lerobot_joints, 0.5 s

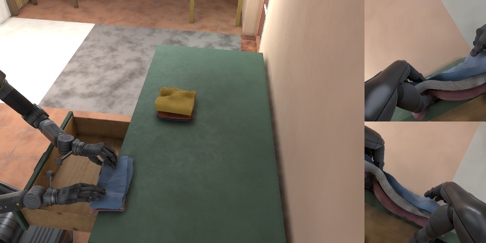R joints 7 0 -14 98 -27 -10 34, 571 -89 817, 79 20 -57, 59 0 81, 94, tips 15 -9 124, 21 98 127, 4 102 125, -13 103 122, -28 101 104. L joints 22 15 -39 95 -50 -32 78, 592 54 832, 77 -21 -61, -62 1 -79, 11, tips 16 -29 125, 22 -55 127, 6 -55 127, -13 -54 122, -28 -49 109. Torso joints 256. Base. Camera 967 -752 1878, -7 73 -68, 99 12 2
{"right_j1.pos": 6.9, "right_j2.pos": -0.4, "right_j3.pos": -13.9, "right_j4.pos": 97.8, "right_j5.pos": -27.3, "right_j6.pos": -9.9, "right_j7.pos": 34.0, "right_grip.pos": 97, "right_thumb_x.pos": 14.7, "right_thumb_y.pos": -8.6, "right_thumb_z.pos": 124.1, "right_index_x.pos": 20.8, "right_index_y.pos": 97.7, "right_index_z.pos": 126.6, "right_middle_x.pos": 4.2, "right_middle_y.pos": 102.2, "right_middle_z.pos": 125.1, "right_ring_x.pos": -12.6, "right_ring_y.pos": 102.7, "right_ring_z.pos": 121.9, "right_little_x.pos": -28.1, "right_little_y.pos": 101.5, "right_little_z.pos": 103.9, "left_j1.pos": 22.1, "left_j2.pos": 15.3, "left_j3.pos": -39.3, "left_j4.pos": 95.4, "left_j5.pos": -49.8, "left_j6.pos": -31.6, "left_j7.pos": 77.7, "left_grip.pos": 12, "left_thumb_x.pos": 15.9, "left_thumb_y.pos": -29.0, "left_thumb_z.pos": 125.1, "left_index_x.pos": 21.8, "left_index_y.pos": -54.9, "left_index_z.pos": 127.0, "left_middle_x.pos": 5.9, "left_middle_y.pos": -55.4, "left_middle_z.pos": 127.3, "left_ring_x.pos": -13.5, "left_ring_y.pos": -53.6, "left_ring_z.pos": 122.1, "left_little_x.pos": -28.0, "left_little_y.pos": -48.9, "left_little_z.pos": 109.2, "t1.pos": 256.0, "forward.pos": 0.0, "left.pos": 0.0, "turn_left.pos": 0.0}

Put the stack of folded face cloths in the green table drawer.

{"right_j1.pos": 12.6, "right_j2.pos": -1.0, "right_j3.pos": -13.0, "right_j4.pos": 90.5, "right_j5.pos": -26.7, "right_j6.pos": -8.3, "right_j7.pos": 34.1, "right_grip.pos": 98, "right_thumb_x.pos": 14.8, "right_thumb_y.pos": -8.7, "right_thumb_z.pos": 124.2, "right_index_x.pos": 21.0, "right_index_y.pos": 102.0, "right_index_z.pos": 125.1, "right_middle_x.pos": 4.2, "right_middle_y.pos": 102.2, "right_middle_z.pos": 125.1, "right_ring_x.pos": -12.5, "right_ring_y.pos": 102.9, "right_ring_z.pos": 121.9, "right_little_x.pos": -28.0, "right_little_y.pos": 101.6, "right_little_z.pos": 103.9, "left_j1.pos": 22.0, "left_j2.pos": 15.2, "left_j3.pos": -39.2, "left_j4.pos": 95.3, "left_j5.pos": -49.9, "left_j6.pos": -31.6, "left_j7.pos": 77.9, "left_grip.pos": 0, "left_thumb_x.pos": 22.3, "left_thumb_y.pos": -80.3, "left_thumb_z.pos": 96.9, "left_index_x.pos": 17.7, "left_index_y.pos": -22.8, "left_index_z.pos": 111.2, "left_middle_x.pos": 5.0, "left_middle_y.pos": -37.0, "left_middle_z.pos": 117.2, "left_ring_x.pos": -11.8, "left_ring_y.pos": -46.4, "left_ring_z.pos": 119.2, "left_little_x.pos": -27.4, "left_little_y.pos": -49.3, "left_little_z.pos": 109.0, "t1.pos": 255.9, "forward.pos": 0.0, "left.pos": 0.0, "turn_left.pos": 0.0}
